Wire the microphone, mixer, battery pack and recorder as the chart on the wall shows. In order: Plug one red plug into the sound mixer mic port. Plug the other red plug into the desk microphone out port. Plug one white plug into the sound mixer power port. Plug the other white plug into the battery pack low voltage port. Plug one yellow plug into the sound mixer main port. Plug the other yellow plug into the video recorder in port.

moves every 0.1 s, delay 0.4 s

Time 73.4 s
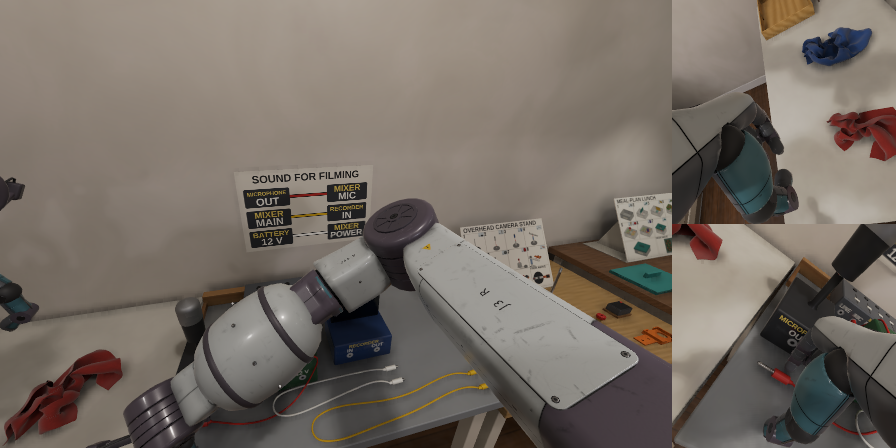C524 R427656338501600497478503597049t522510653i521605655m509554593e529550347 L368578327523597512585474546012t524465633i526419636m509446593e337521229 E486524

R503502488
R503501489i500498500
R501497494
R499491500i500497500
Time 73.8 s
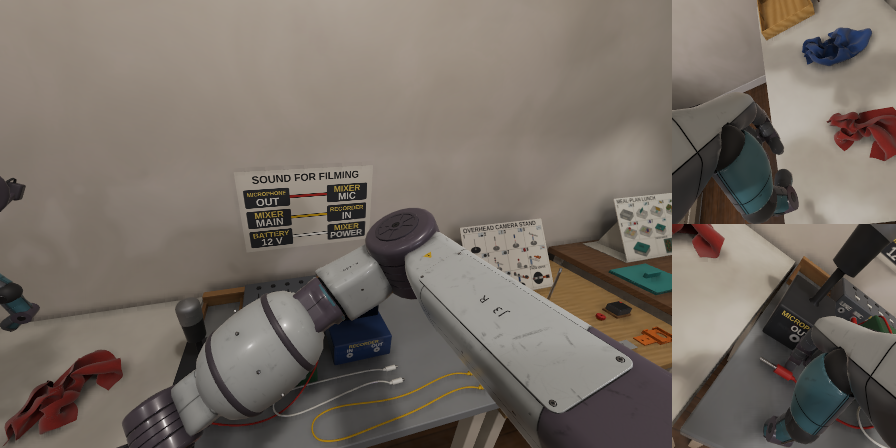C524 R428657334500600498478502598050t521510653i521607654m509554593e529552347 L368579327523597512585474546012t524465633i526419636m509446593e337521229 E486524

R499483503
R500480502i500500501
R500486501
Ri500501500
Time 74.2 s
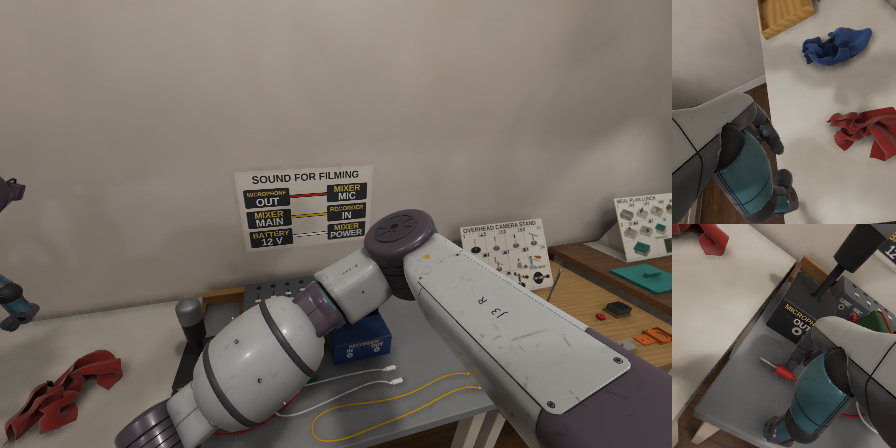C524 R428656331500600498478502598049t521510653i521605654m509554593e529551347 L368579327523597512585474546012t524465633i526419636m509446593e337521229 E486524

hold
hold
Rt500502499i500498499
Rt500505494i500495493
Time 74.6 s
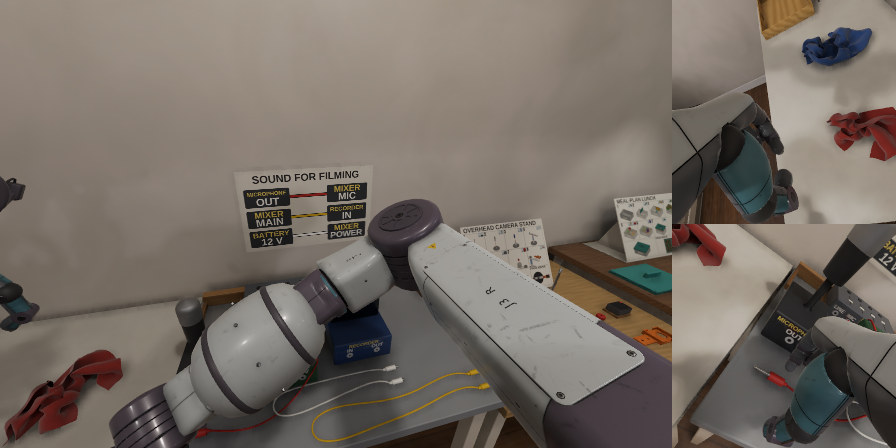C524 R428650332501600497478503598049t521510653i521605655m509554593e530547348 L368579327523597512585474546012t524465633i526419636m509446593e337521229 E486524

Rt502510486i502492488
Rt503511482i503491484
Rt502508486i503491487
Rt501507493i502491493
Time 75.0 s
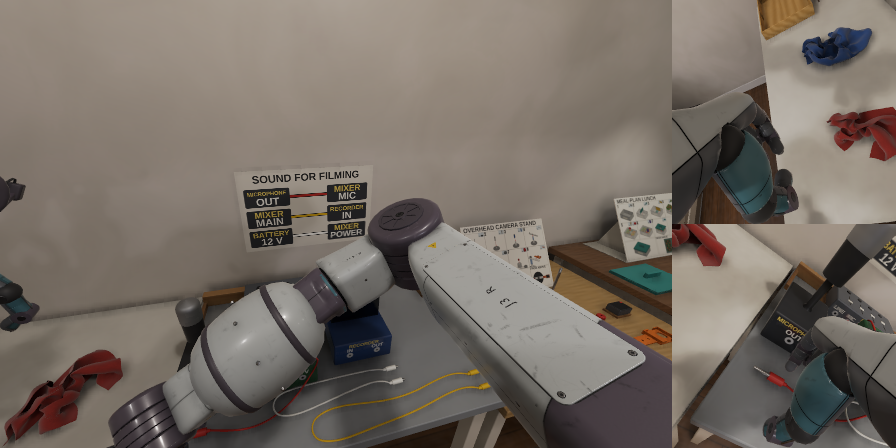C524 R428650332501600497478503597045t522513652i521602653m509554593e530547347 L368579327523597512585474546012t524465633i526419636m509446593e337521229 E486524

Rt500507498i502490498
Rt500507499i501495500
Rt500507500i501495500
Ri500497500
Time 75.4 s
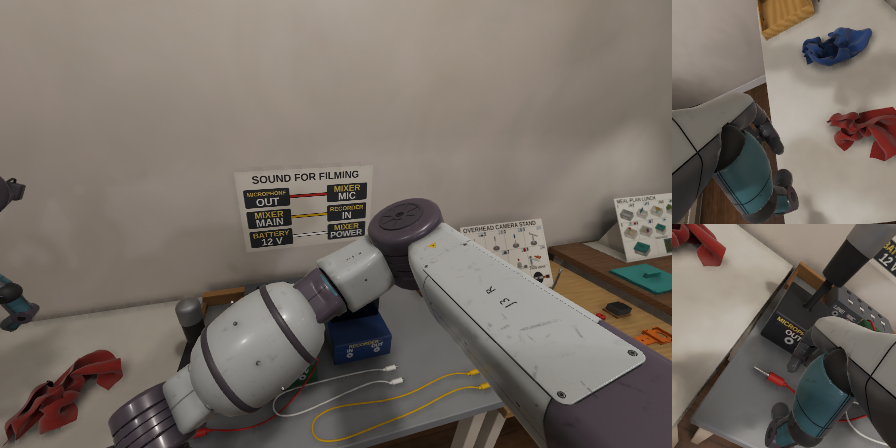C524 R428650332501600497478503597027t524525634i525590635m509554593e530547347 L368579327523597512585474546012t524465633i526419636m509446593e337521229 E486524

Rt500501500
Rt500501500
Rt500498500
Rt500501499i500496499m500500499
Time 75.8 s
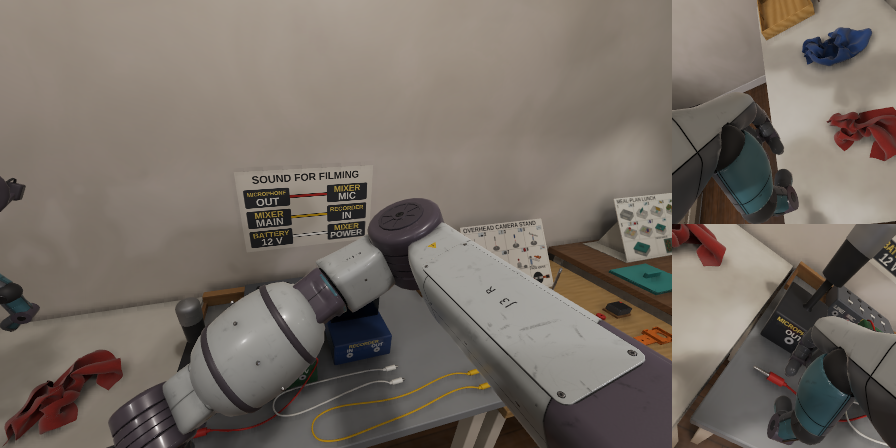C524 R428650332501600497478503597015t524533634i526583635m509554593e530547347 L368579327523597512585474546012t524465633i526419636m509446593e337521229 E486524

Ri500499500m499500500
R501501502500499500500i500499499m499500500
R501502504501498500500t500501500i500502500m500500501
R502502505i500501500
R502502505500498501500
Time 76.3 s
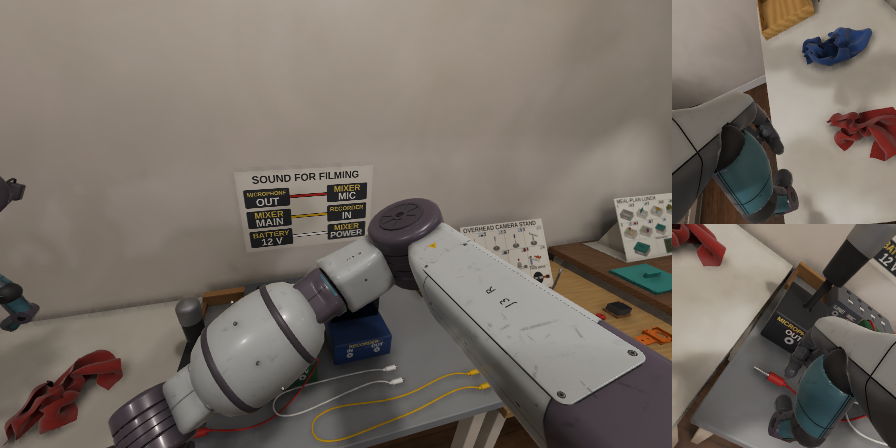C524 R428650332501600497478503597012t524534633i526580635m508554592e530547347 L368579327523597512585474546012t524465633i526419636m509446593e337521229 E486524

R502502505500498501500
R502503504
R502503504501498500500
R502503504
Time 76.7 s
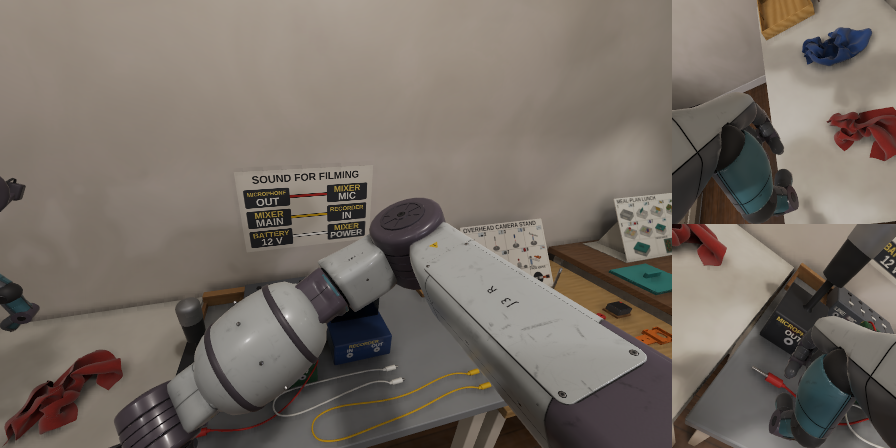C524 R429651334501600498475502597012t524535633i526581635m508554593e532547348 L368579327523597512585474546012t524465633i526419636m509446593e337521229 E486524

R501502504500498500500
R501502504500498500500
R502502505
R502503505501498500500
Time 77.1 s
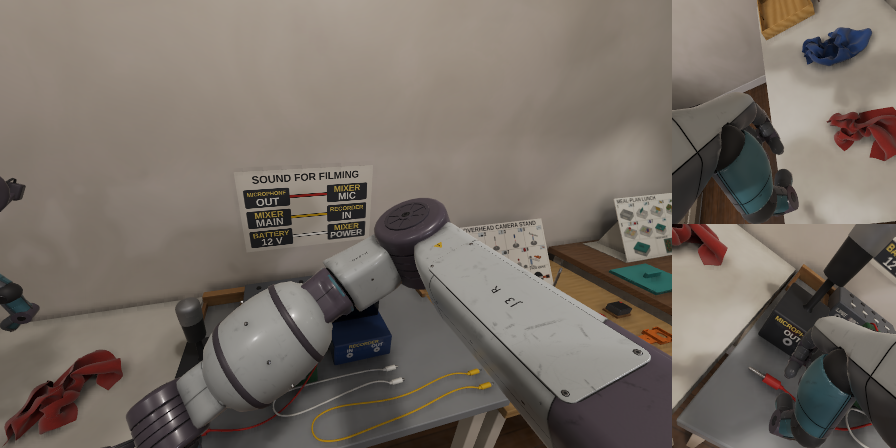C524 R430652335500600499473501596012t524535633i526581635m508554593e533547348 L368579327523597512585474546012t524465633i526419636m509446593e337521229 E486524

R502503505
R502502505500498501500
R502502505500498501500
R502502504
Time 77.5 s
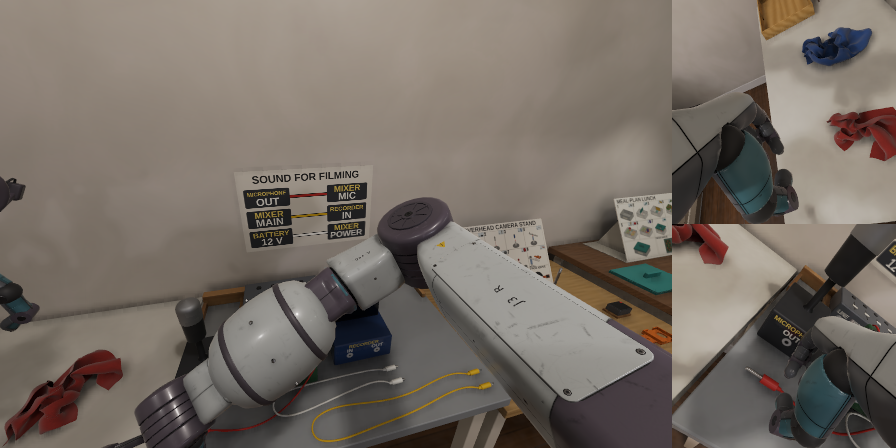C524 R430653337501600499470501595012t524535633i526581635m508554593e535547348 L368579327523597512585474546012t524465633i526419636m509446593e337521229 E486524

hold
R500501501
hold
hold
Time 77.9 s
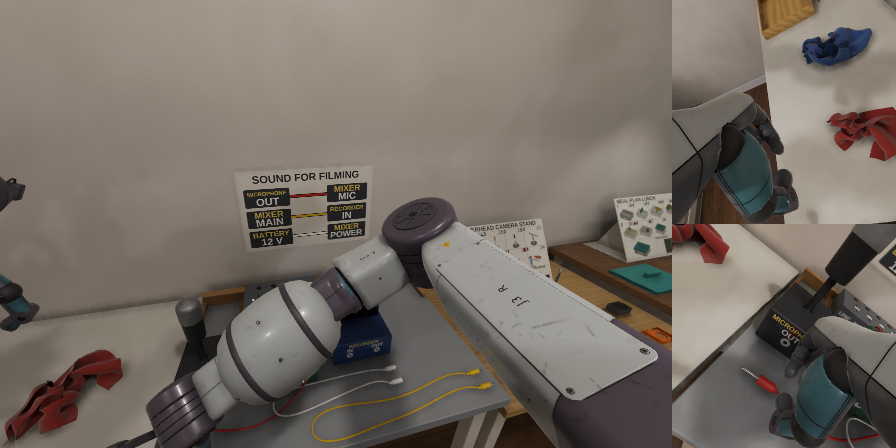C524 R431654339500600500468500595012t524535633i526581635m508554593e537547349 L368579327523597512585474546012t524465633i526419636m509446593e337521229 E486524

R498502499502504500500
R496504499505508501500
R494506499506510501500
R494506499505510501500
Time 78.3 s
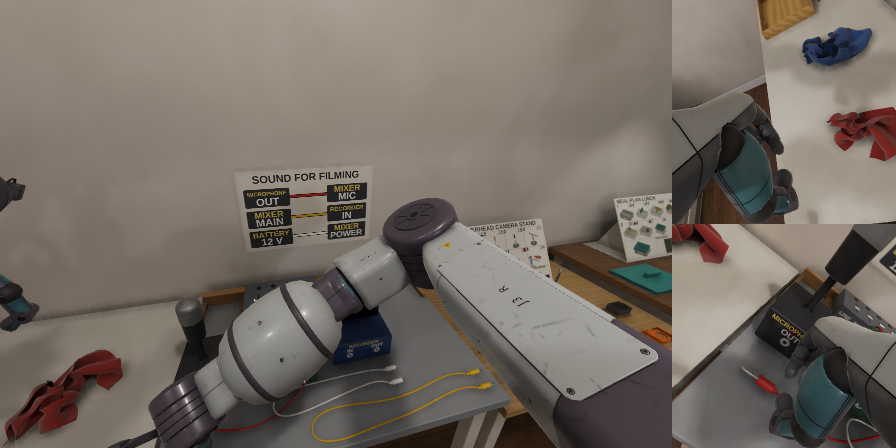C524 R431654340500600500468500595012t524535633i526581635m508554593e537548349 L368579327523597512585474546012t524465633i526419636m509446593e337521229 E486524

R494506498505510501500
R496505499505510501500
R497507499504506500500
R499509500
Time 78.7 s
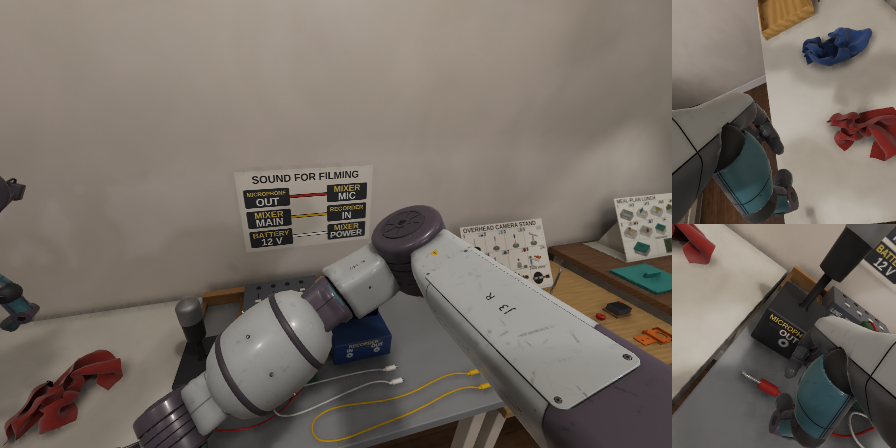C524 R429656340499600506480494598012t524535633i526581635m508554593e531552347 L368579327523597512585474546012t524465633i526419636m509446593e337521229 E486524

R500509499
R500508500
R500506500
R500505500
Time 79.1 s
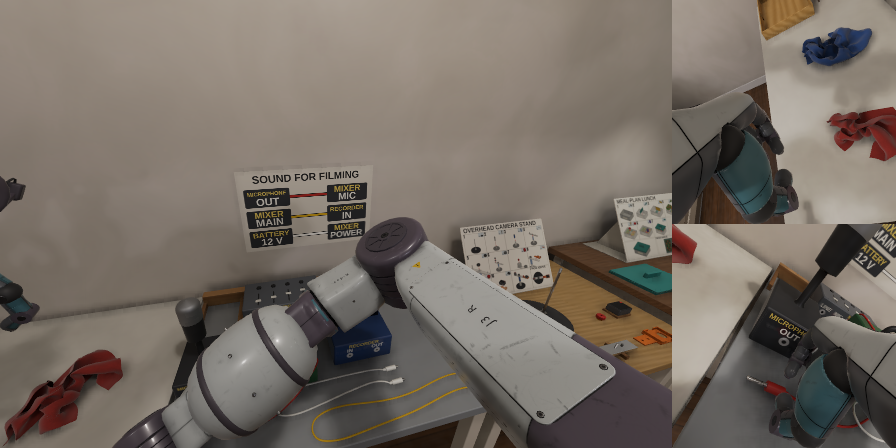C524 R428659339499599512490488599012t524535633i526581635m508554593e525556346 L368579327523597512585474546012t524465633i526419636m509446593e337521229 E486524

R500503500
R500502500
hold
R500501500500501500500
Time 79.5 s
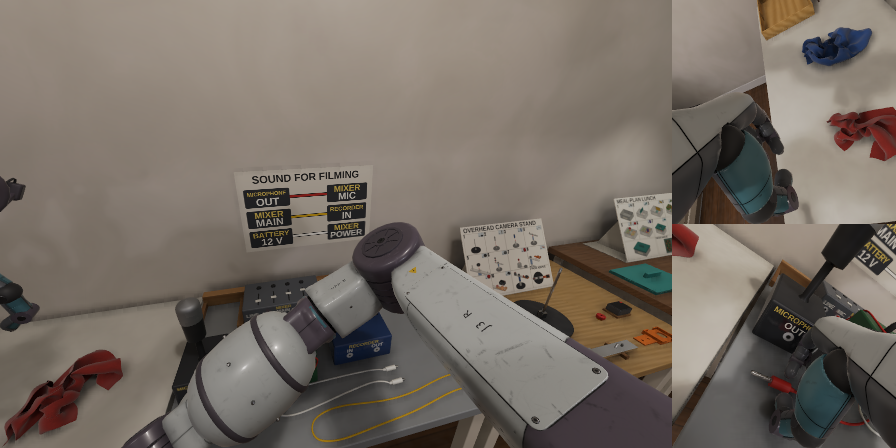C524 R428662339499599512489488599012t524535633i526581635m508554593e525557345 L368579327523597512585474546012t524465633i526419636m509446593e337521229 E486524

Rt500500501
hold
hold
R500503500
R500504500
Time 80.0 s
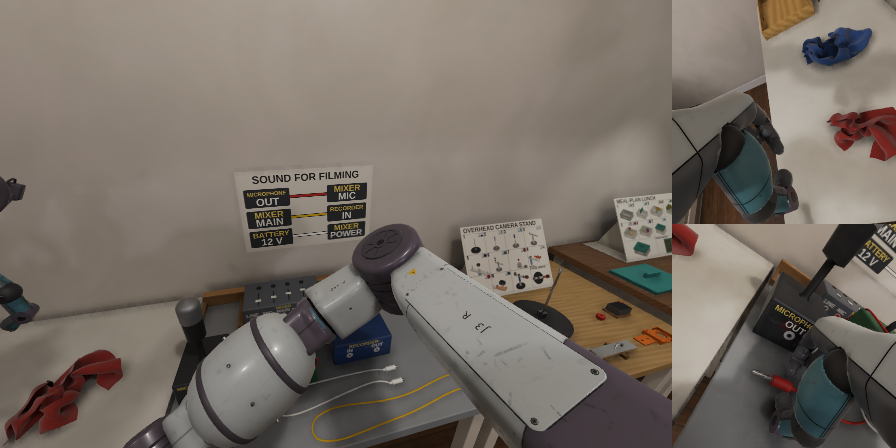C524 R428662339499599512490488599012t524535633i526581635m508554593e524558345 L368579327523597512585474546012t524465633i526419636m509446593e337521229 E486524

hold
R500504501
hold
hold
R500501501
R500498501t501498502
R500498501
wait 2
Rt500502499i500499500
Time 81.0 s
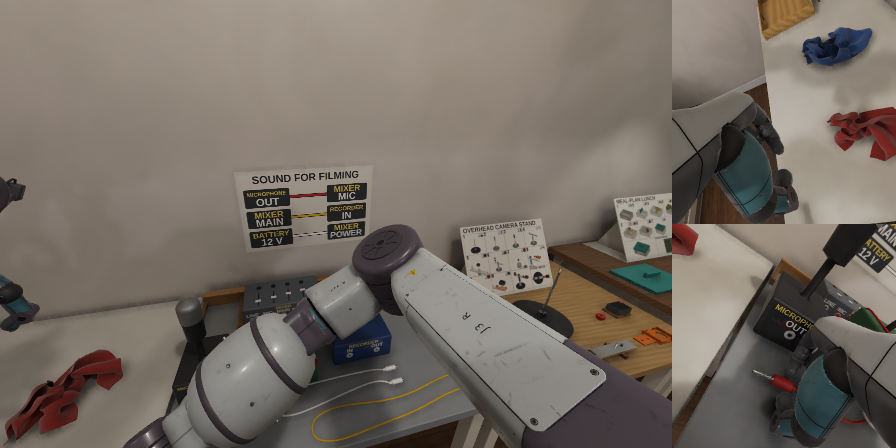C524 R428662339499599511490489599011t524536633i526581635m508554593e525558346 L368579327523597512585474546012t524465633i526419636m509446593e337521229 E486524

Rt499506499i500495500
hold
Ri501495500
Rt500501500i500495500
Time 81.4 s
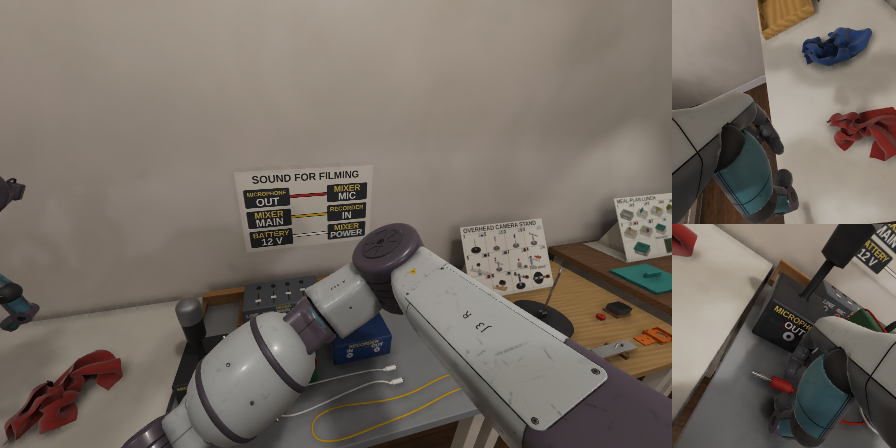C524 R428662339499599512490488599013t525535634i526581635m508554593e525558345 L368579327523597512585474546012t524465633i526419636m509446593e337521229 E486524

Ri500495500
Rt500502500i500495500
Rt500504500i500495500
Ri500501500
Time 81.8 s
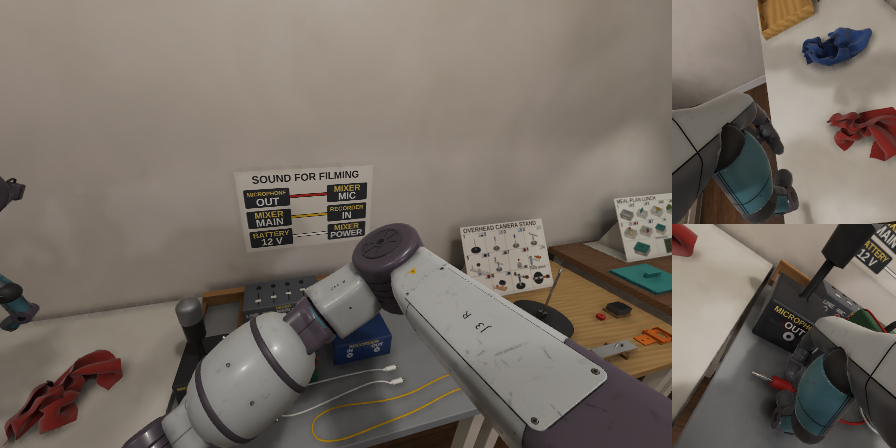C524 R428662339499599512490488599004t524540633i527576635m508554593e525558345 L368579327523597512585474546012t524465633i526419636m509446593e337521229 E486524

Rt500501499i500499499m500500499
Rt501502498i501496498m500500497
Rt501503497i501494497m500499496
Rt501504498m500500496
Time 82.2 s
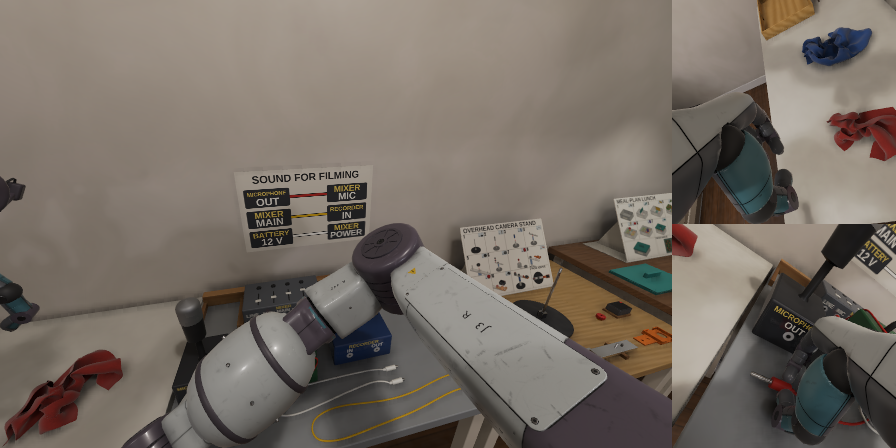C524 R428662340499599512490488599001t524542634i527571636m508554593e524558345 L368579327523597512585474546012t524465633i526419636m509446593e337521229 E486524

Ri501495498m500500496
R500501500m500500496
Rm500500496
Rm500500496
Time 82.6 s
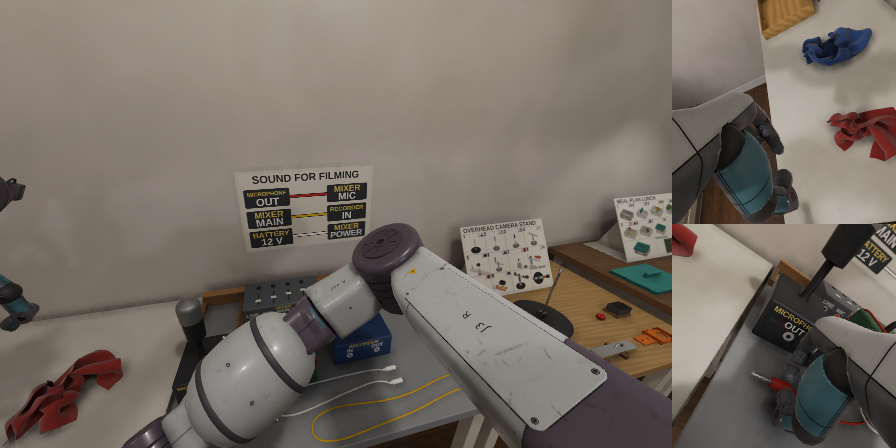C524 R428662339499599512490488599000t524542633i527571635m508554590e525558345 L368579327523597512585474546012t524465633i526419636m509446593e337521229 E486524

hold
Rt500504499m500500496
hold
Ri501495497m500500497
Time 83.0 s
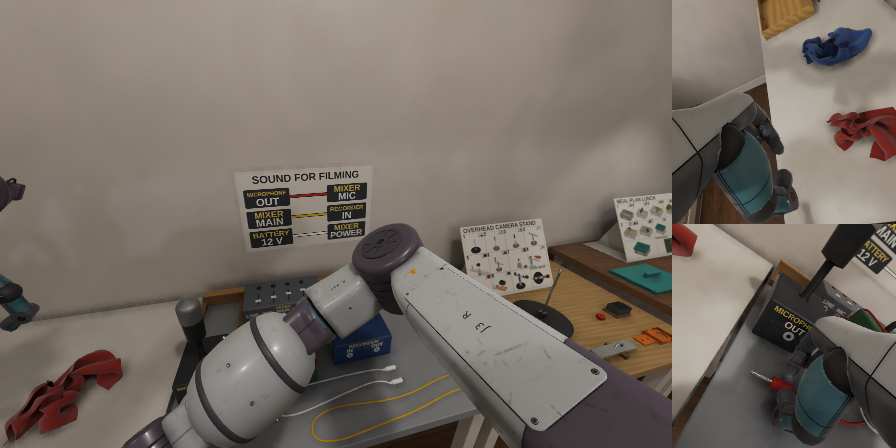C524 R428662340499599512490488599000t524542632i527571636m509554585e524558345 L368579327523597512585474546012t524465633i526419636m509446593e337521229 E486524

Rm500501498
hold
R500500500t500505499i501493497
R497493499t501510496i502489494m500500501
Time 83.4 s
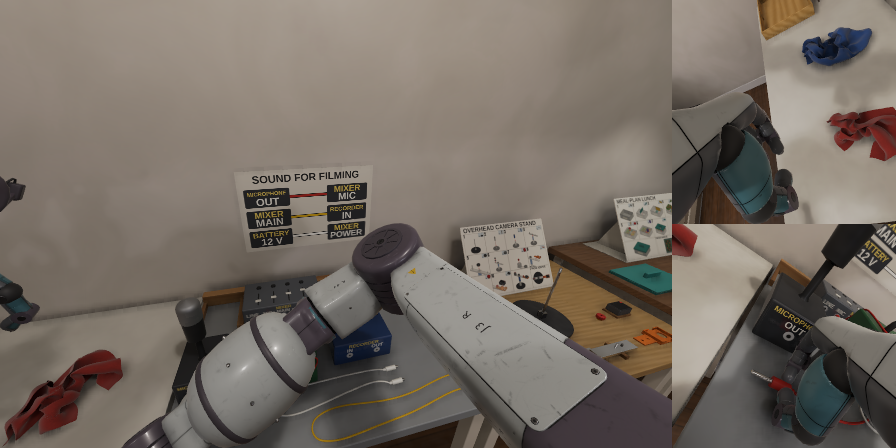C524 R428662340499599512490488599000t524542633i527571636m509554581e524558345 L368579327523597512585474546012t524465633i526419636m509446593e337521229 E486524

R493485498t502514494i503485492
R485480495i503485491m500501500
R476480491t501515494i501484491
R465482486499500500500t501515493
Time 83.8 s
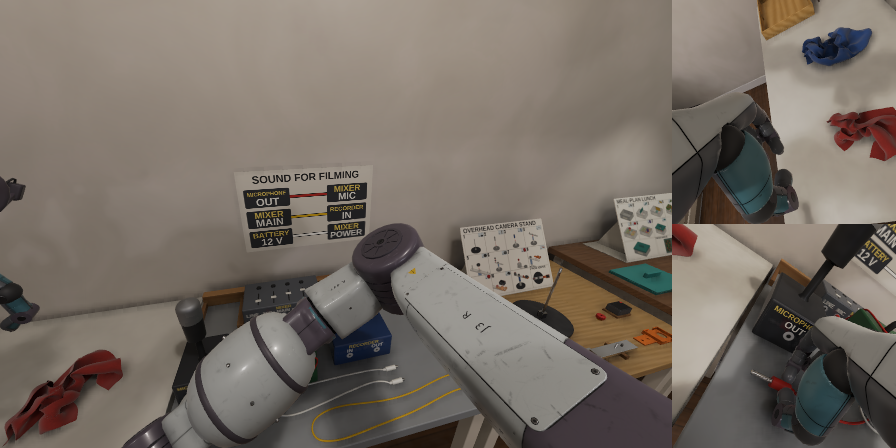C524 R428662339499599512490488599001t524542633i527571636m509555579e524557345 L368579327523597512585474546012t524465633i526419636m509446593e337521229 E486524

R458486484498499500500i496486491m500500499e474517490
R454490484497498500500e480542488
R455495486496498499500t505516492e483554485
R458497489496498500500e482550482
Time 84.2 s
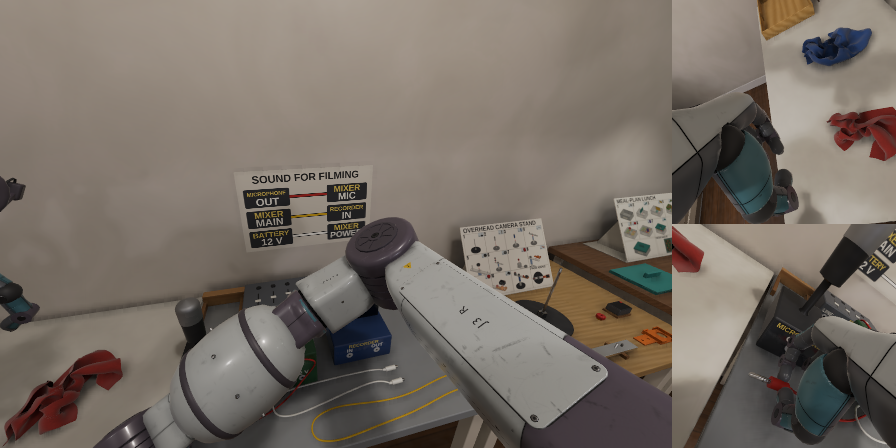C524 R420654337499599512490488599000t524542634i536568635m509556579e517554344 L368579327523597512585474546012t524465633i526419636m509446593e337521229 E486524

R462499489496498500500e482543481
R469500491496498500500t505515493e484534483
R475501493497499500500e486520487
R486501497
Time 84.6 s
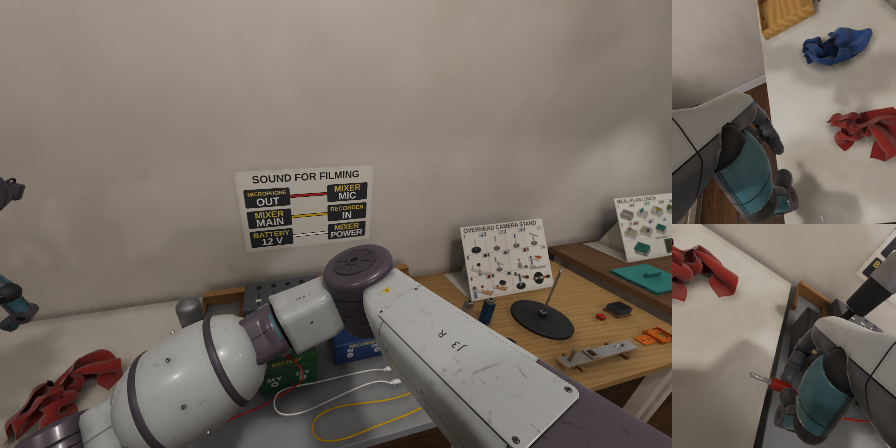C524 R401650330500600506488494599000t522543633i527570636m509556579e509572337 L368578327523597512585474546012t524465633i526419636m509446593e337521229 E486524

R495500499500500501500
hold
hold
hold
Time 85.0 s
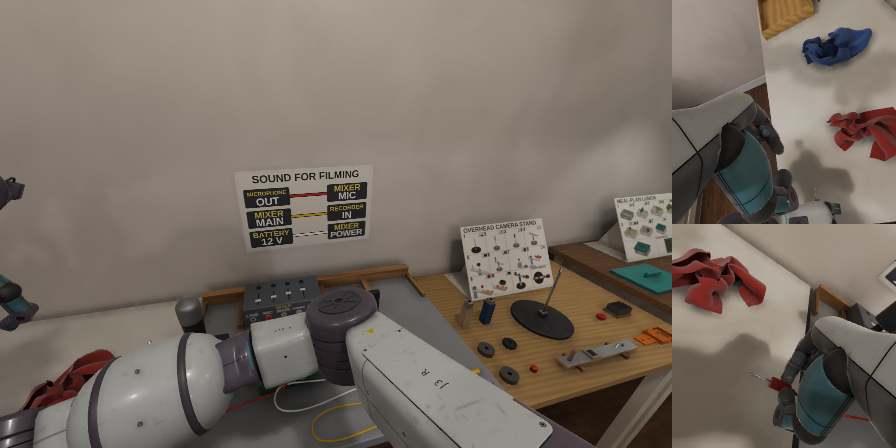C524 R389650326501600500486500599000t523543633i527570636m509556579e502581331 L368578327523597512585474546012t524465633i526419636m509446593e337521229 E486524

hold
hold
hold
R501489500 L504506506499497499500
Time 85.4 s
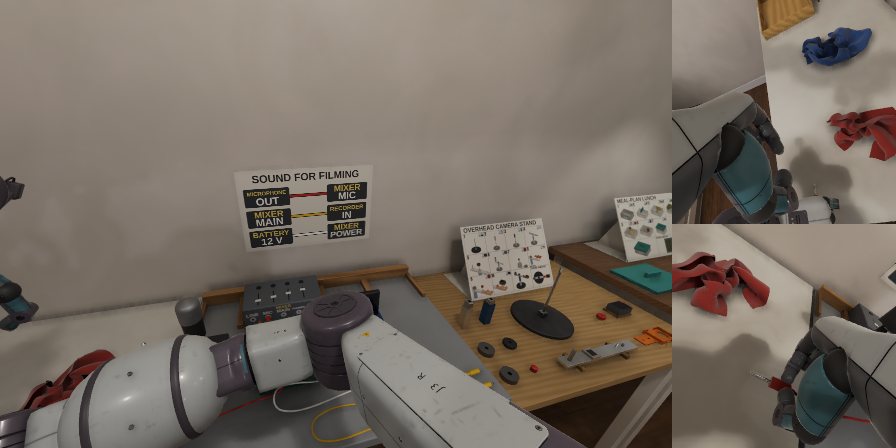C524 R389649326500600500486500599000t524543633i527569636m509556579e502581331 L368578327523597512585474546012t524465633i526419636m509446593e337521229 E486524

R502480501499502500500 L509512512497493498500
R507484502498508500500 L514518519496490498500
R513495503496513499500 L517522524495488497500
R515502503495517500500 L518527527494485496500e514500542
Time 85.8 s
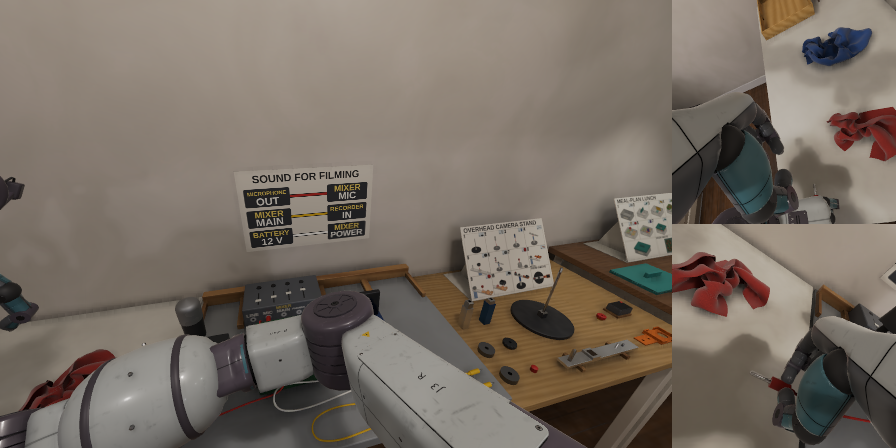C524 R389649326500600500486500599000t524543633i527569636m509556579e502580332 L368578327523597512585474547012t524465633i526419636m509446593e337521230 E486524

R516505504496519500500 L518528528494484495500e516501542
R516505504497519499500 L516530527493484494500
R515503503497519499500e500504498 L513531524493485493500
R514501503498519500500e499497501 L508532521493486493500
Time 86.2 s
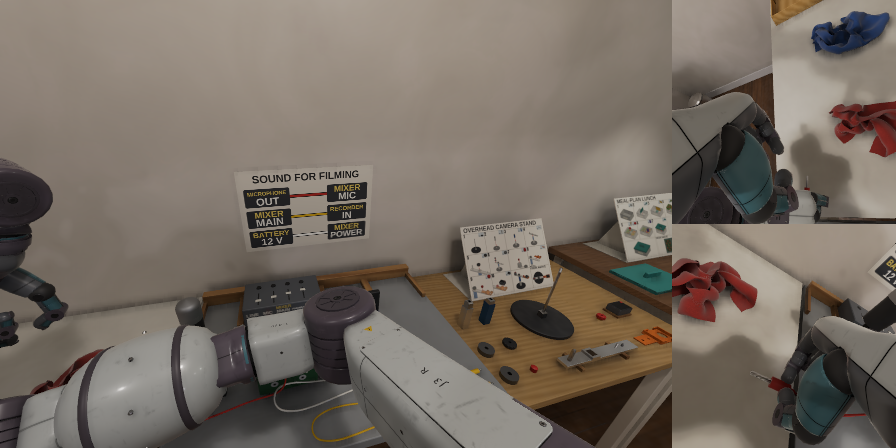C524 R392644326500600496499504600000t524543633i527569636m509556579e503581332 L374587335525596510575474561012t524465633i526419636m509446593e342521246 E486524

R514500504499519500500e499496501 L505532519492486492500
R514500504499519499500e498492502 L502534517491487491500
R513499504499519500500e498493502 L500534517491487490500
R513499504499520500500e499495501 L500534515492488490500
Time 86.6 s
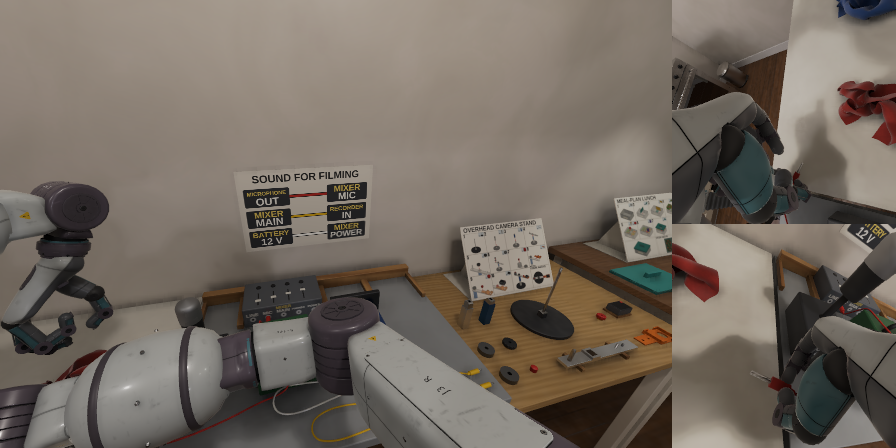C524 R399646328497600492527509596000t524542633i527569636m509556579e504583332 L380600346532595506556476579012t524465633i526419636m509446593e348525261 E486524

R513499504499520500500e499492502 L500532514492488490500
R513497505499519499500e499489503 L503528514493488489500
R513498504499519499500e500488504 L507526514493488489500
R513499504499519500500e501489504 L511522514494487489500
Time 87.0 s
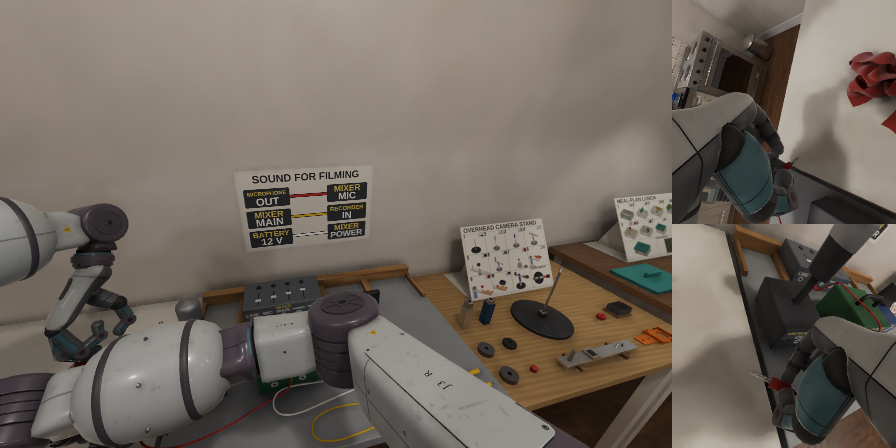C524 R405645329494599492552510584000t524542633i527569636m509556579e504581332 L382613353544590501536482591012t524465633i526419636m509446593e354534273 E486524

R513499505499519500500e502487505 L515518514494487488500
R514499505499519500500e504494503 L519515514495487488500
R514501505499519500500e505496504 L523512514496487488500
R514502505498519501500e506494505 L526507514497486488500
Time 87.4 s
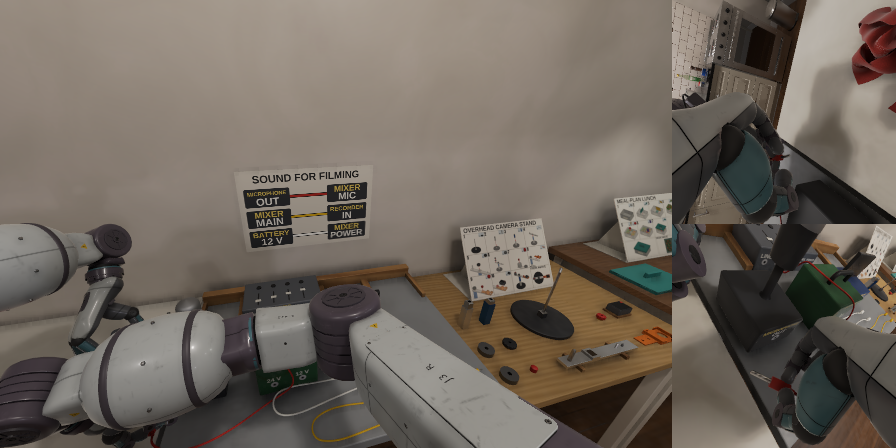C524 R410645331491599493574511566000t524542633i527569636m509556579e505577334 L384625359557582500517488598012t524465633i526419636m509446593e360545282 E486524

R514504505498519501500e508499504 L529508513497486488500
R513505506498519501500e510499504 L529508514498487488500
R513510506498518502500e510499505 L526513512499489489500
R510515510498514502500e510502504 L519520509500492492500
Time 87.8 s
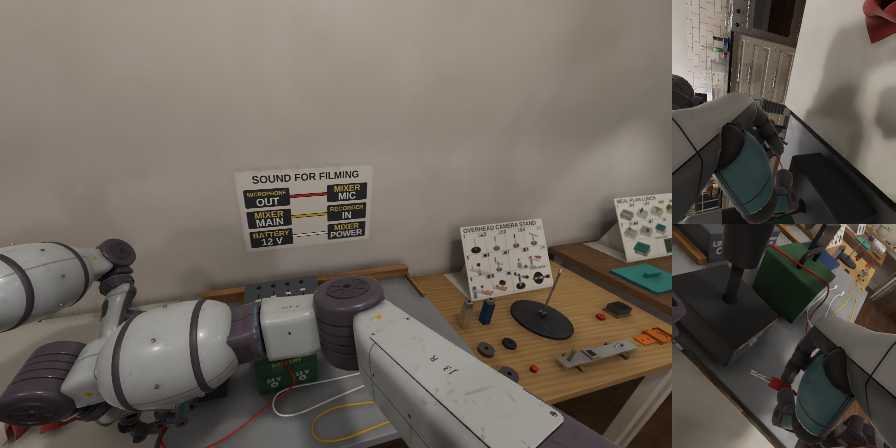C524 R416645333488599495590513543000t524542633i527570636m509556579e507574336 L393630366570571506497494600012t524465633i526419636m509446593e364555286 E486524

R506519512498510502500 L511524505500495495500
R501520511499505501500 L505522502
R499516510 L501517500
R498509505500500500500 L499508499
